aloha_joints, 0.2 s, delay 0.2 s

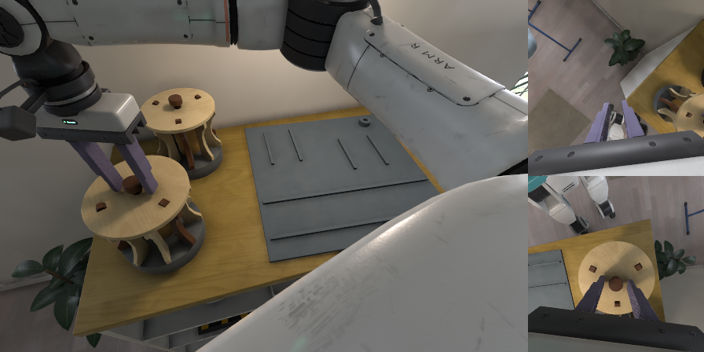R joints 99 6 -90 75 99 -94 -72, 478 14 199, -2 -2 -100, 62 78 -2, 52. L joints 101 60 -83 105 100 -105 -100, 430 300 249, -1 0 -100, 54 -84 0, 28. Torso joints 378. Base. Head -32 50. Camera 135 -41 533, 54 -34 -77, -53 -85 0
[1.767, 1.043, -1.447, 1.835, 1.754, -1.829, -1.752, 0.22, 1.724, 0.107, -1.576, 1.308, 1.726, -1.641, -1.261, 0.41, 0.378, 0.000, 0.000, 0.000, -0.562, 0.874]

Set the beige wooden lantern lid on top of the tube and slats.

[1.767, 1.043, -1.447, 1.835, 1.754, -1.828, -1.752, 0.22, 1.740, 0.104, -1.563, 1.299, 1.737, -1.661, -1.265, 0.41, 0.378, 0.000, 0.000, 0.000, -0.562, 0.874]
